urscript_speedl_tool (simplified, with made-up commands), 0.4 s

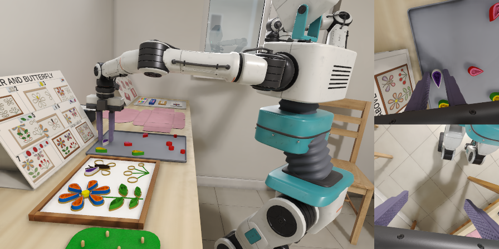R 386 96 1170, 0 100 0, -76 0 -66, 128. L -292 344 886, 0 100 0, 100 0 -2, 30. Base. Camera 370, 3 28 96, 100 -9 0

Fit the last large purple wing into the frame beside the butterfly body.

right: speedl(in_tool([0.000, 0.000, 0.000, 0.00, 0.00, 0.00]), a=5)
right: rq_move(0)
left: speedl(in_tool([0.000, 0.000, 0.001, 0.00, 0.00, -0.02]), a=5)
left: rq_move(216)
set_base([0.000, 0.000, 0.000])
